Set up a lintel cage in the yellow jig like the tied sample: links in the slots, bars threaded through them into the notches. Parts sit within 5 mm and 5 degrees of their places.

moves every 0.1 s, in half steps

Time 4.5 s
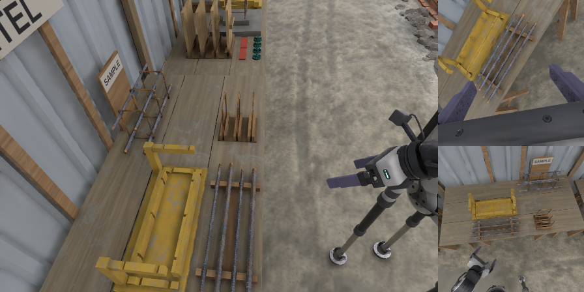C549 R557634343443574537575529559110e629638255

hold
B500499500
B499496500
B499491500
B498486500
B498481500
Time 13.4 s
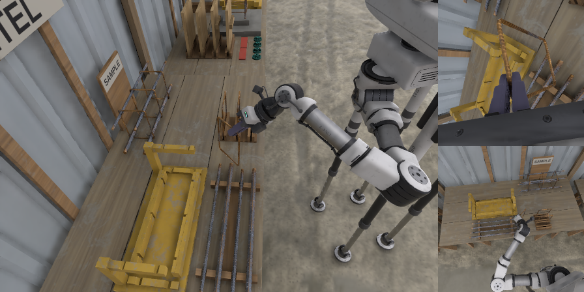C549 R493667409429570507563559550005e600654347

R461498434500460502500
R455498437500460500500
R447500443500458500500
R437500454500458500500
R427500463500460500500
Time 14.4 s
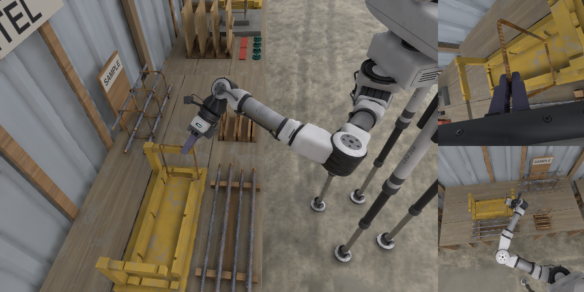C549 R456667393439569461517559579005e564642363

R447500509500482500500
R474498504
hold
hold
hold
R498508500504500501500
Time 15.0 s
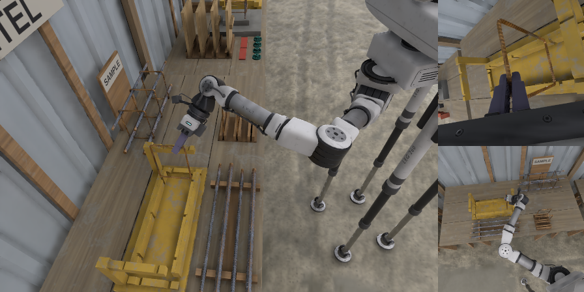C549 R449667394443569456511559580005e557641369

R496518501508500500500
R496522499
R498524500e496520499
R500530502
R500536502
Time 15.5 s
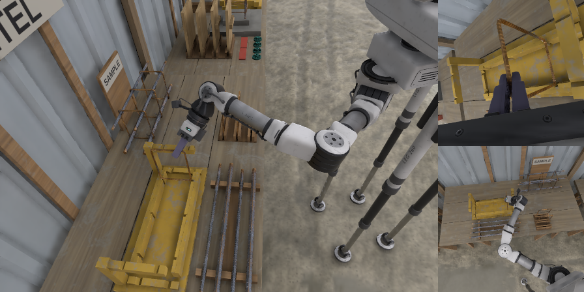C549 R448673394443571459511556582006e556645369

R500544500
R496560499
R492566500
R484568502
R478566503
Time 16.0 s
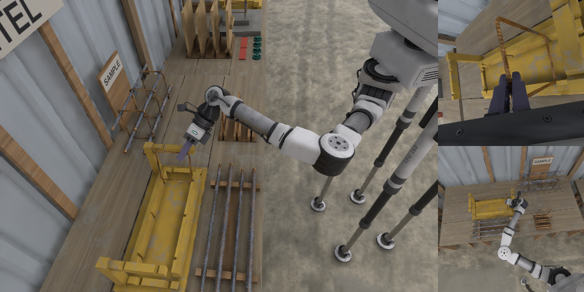C549 R451679394442570458509557582006e558649367

hold
hold
hold
R498500499500500500520
R500498500
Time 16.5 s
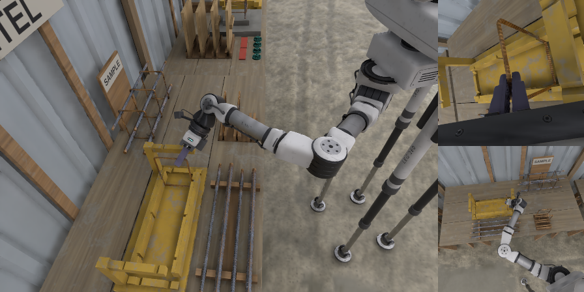C549 R448684394443571459511556582005e556650368

hold
hold
hold
hold
R510488506
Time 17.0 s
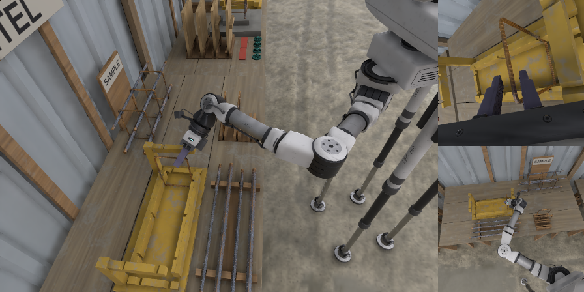C549 R448683394443571459511556582026e556650368

R522472515
R541452531500504500500
R555442546500510500512
R566450560500528500500
R571464571499548502500
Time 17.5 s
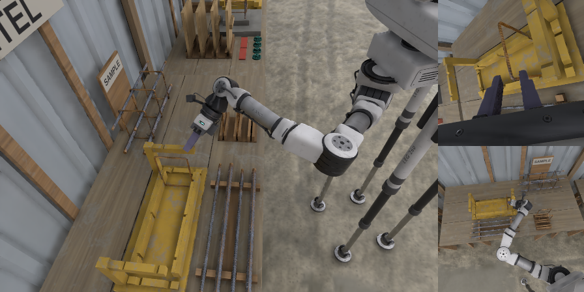C549 R460672404439571464518557580026e562645364

R575478576499562502500
R574486581499568502500
R574492583499570502500
R578496584499572502500e560544467
R580500583499572502500e555546472
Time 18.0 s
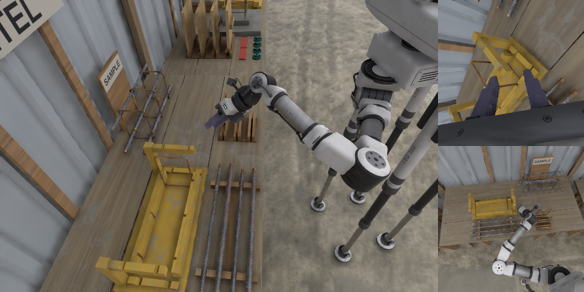C549 R479668424427568503558559556038e578650354

R580502583500572502500e548548478
R582504583500572502500
R582506583499572504500
R582510581499570504500
R579510575499566502500
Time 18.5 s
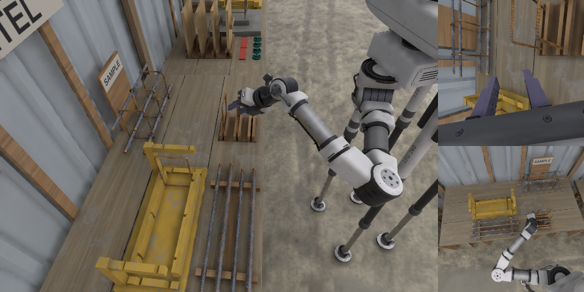C549 R501669445441567545578562511038e587661350

R564508558500552502500
R543506541500536502500
R521504519500518500500
hold
hold
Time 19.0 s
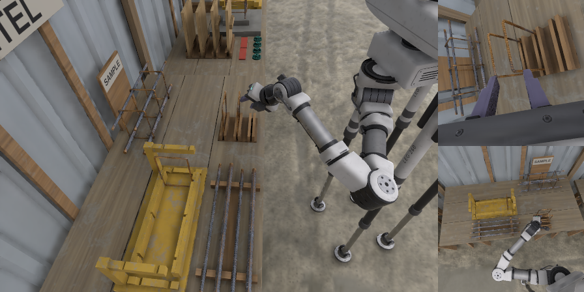C549 R511671453454566559577563489038e587666351

R500500500
R499502502
R494510510
R486520518
R473536533
R466550544
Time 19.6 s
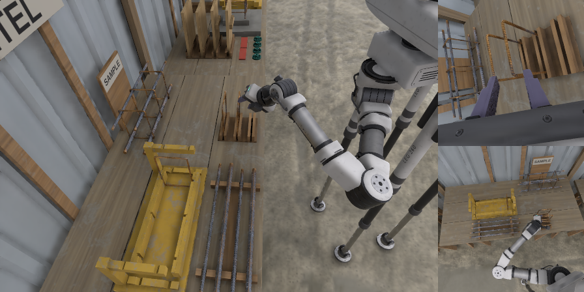C549 R508675457454566559577563489038e583667352

R465552548502502500500
R467546543
R477534532
R486522520
R492510508
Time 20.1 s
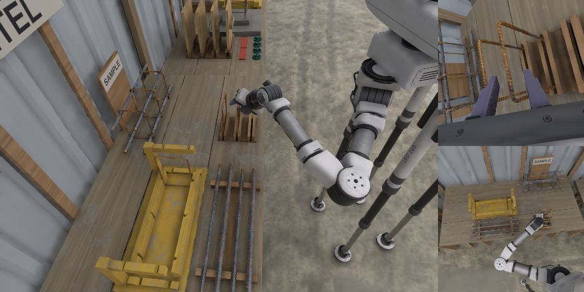C549 R501685467455566560577562489038e573671357

R497504503
hold
R502500500500500500463
hold
hold
hold
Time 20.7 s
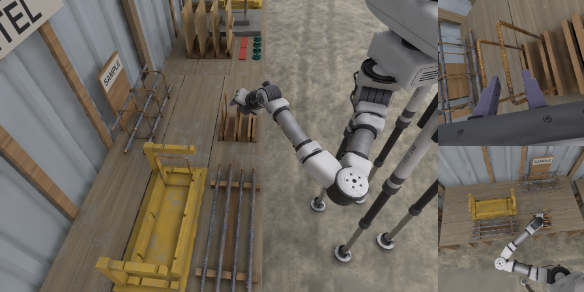C549 R501686467455566560577562489034e573671357

hold
hold
hold
hold
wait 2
R498482500
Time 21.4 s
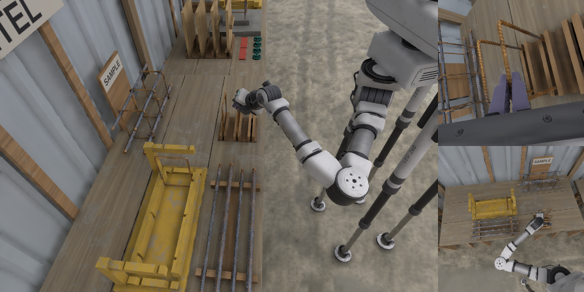C549 R501686467455566560577562489005e573671357

R498462500
R499436496500498500500
R499422486500496500500
R492428467500492500500
R487446448500486502500
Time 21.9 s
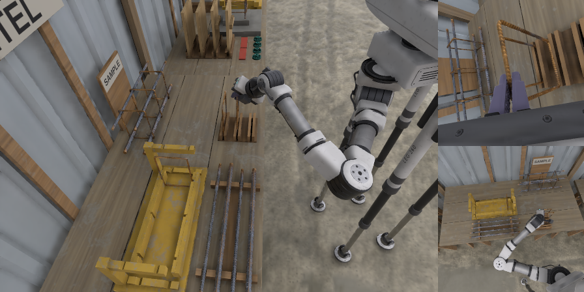C549 R499670463453567558578562492005e572662357

R480470420500478502500e542500479
R477486401500472500500e555510474
R474498387502468500500e562508476
R473500385500466500500
R475500385500464500500
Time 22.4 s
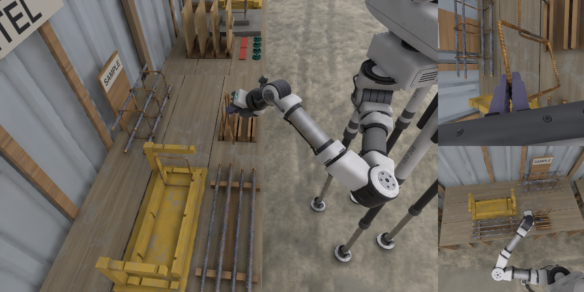C549 R493667436439566544577563513005e586662351

R477500384500464500500
R477500382500462500500
R477500382500462500500
R478500386500462500500
R480500386500462500500
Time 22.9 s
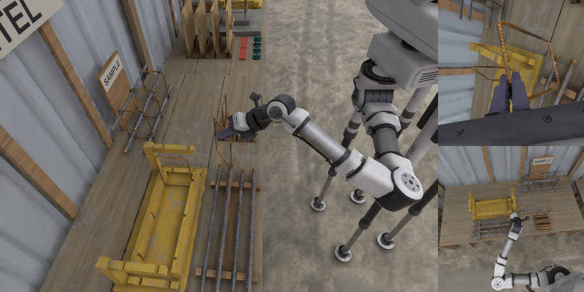C549 R487667406428566521569562538005e599662348

R480500386500460500500
R480500386500460500500
R477500390500462500500
R474500395500462500500
R464500406498462500500
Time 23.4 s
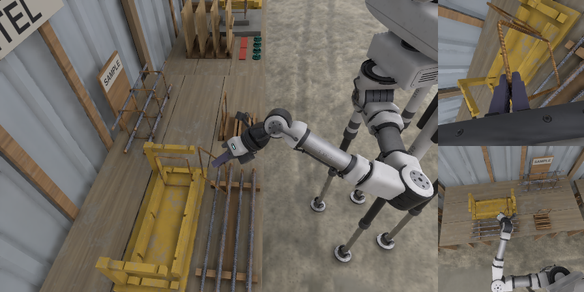C549 R480667377425567495551562559005e603659347

R454498417498462500500
R441500430500462500500
R432500441500462500500
R419500456500462500500
R410500469498462500500
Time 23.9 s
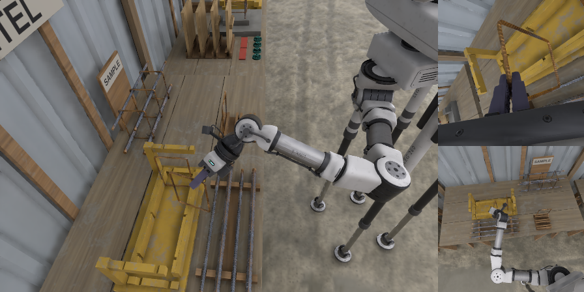C549 R463668361432567470529562573005e588653350

R403500483499464502500
R404500495499466502500
R424500502500474500500
R448498505500484500500
R474498502
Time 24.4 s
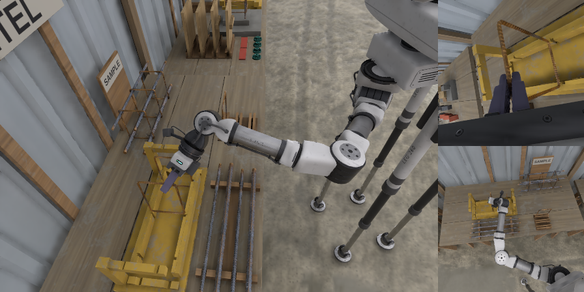C549 R444668360441567455511562578005e565648362

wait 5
R500500502
hold
hold
hold
R500508498504498501500
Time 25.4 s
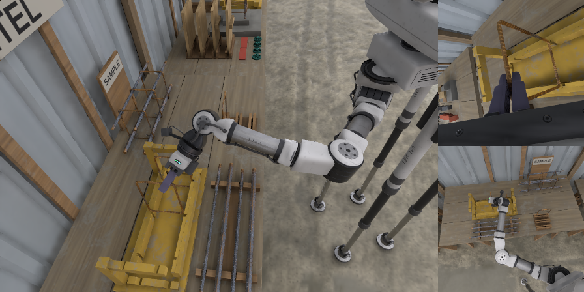C549 R443668360440567455511562577005e564648362

R499516496507498502500
R499520496
R500522498
R500528500
R500536500
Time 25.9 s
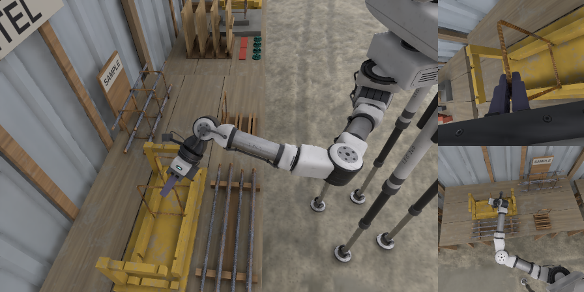C549 R443673359440567457510560579005e564651362

R500544500
R500546500
R500536498
R500522500
R500510500
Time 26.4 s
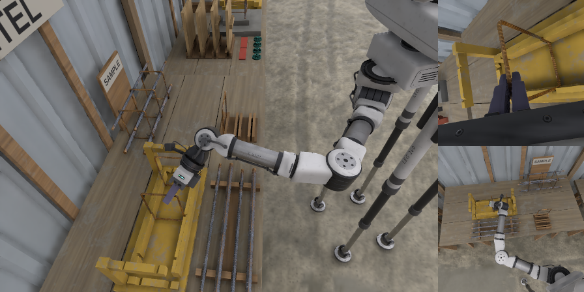C549 R443683359440567457510560579005e565656361

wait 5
R501500498
hold
hold
R500500500500500500500
hold
R500500500500500500521
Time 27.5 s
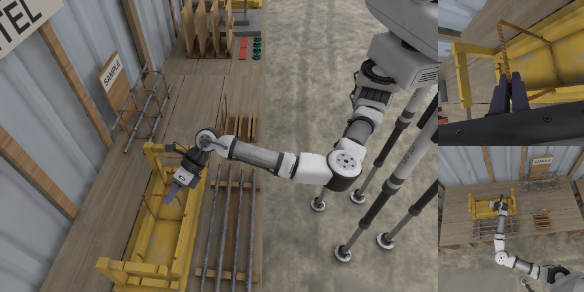C549 R443683359440567457510560580005e565656361

hold
hold
hold
hold
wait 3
R510490506
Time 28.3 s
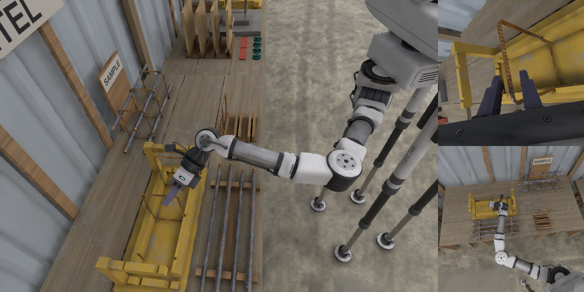C549 R443683359440567457510560580026e565656361

R520478516e509494494
R537458532500504500500e523488486
R548448546500508500512
R553450565500520500500
R552462584500532500500
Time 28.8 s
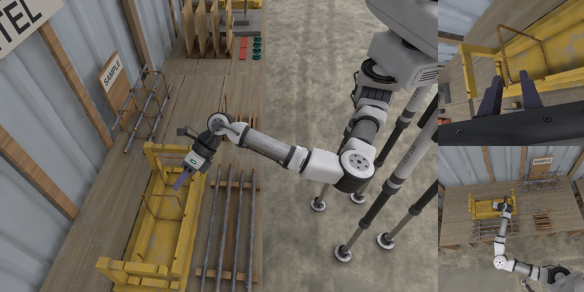C549 R453674368437567461515560578026e572653357

R549474597499544502500
R545484604499550502500
R545490608500554502500
R546492610500556502500
R547494608499556502500
